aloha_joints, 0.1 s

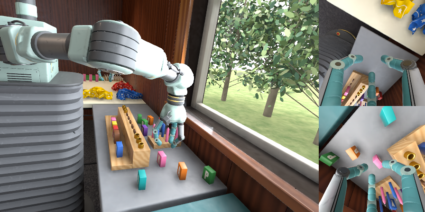R joints 99 53 -112 93 -111 89 82, 511 -349 111, -1 0 -100, -34 94 1, 34, tips 0 -19 147, 31 18 146, -17 10 147. L joints 103 78 -96 122 -123 116 63, 365 398 203, 0 0 -100, 54 84 0, 49, tips 0 33 146, 28 -17 147, -28 -17 147. Torso joints 332. Base. Camera 230 -884 427, 37 88 -29, 93 -36 11
[1.796, 1.369, -1.669, 2.134, -2.139, 2.020, 1.097, 0.35, 0.000, 0.033, 0.146, 0.028, -0.017, 0.147, -0.028, -0.017, 0.147, 1.720, 0.930, -1.953, 1.624, -1.946, 1.556, 1.430, 0.24, 0.000, -0.019, 0.147, 0.031, 0.018, 0.146, -0.017, 0.010, 0.147, 0.332, 0.000, 0.000, 0.000]

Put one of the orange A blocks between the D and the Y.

[1.797, 1.369, -1.669, 2.134, -2.139, 2.022, 1.096, 0.35, 0.000, 0.033, 0.146, 0.028, -0.017, 0.147, -0.028, -0.017, 0.147, 1.664, 0.896, -1.958, 1.358, -1.889, 1.516, 1.235, 0.24, 0.000, -0.019, 0.147, 0.031, 0.018, 0.147, -0.016, 0.010, 0.146, 0.331, 0.000, 0.000, 0.000]
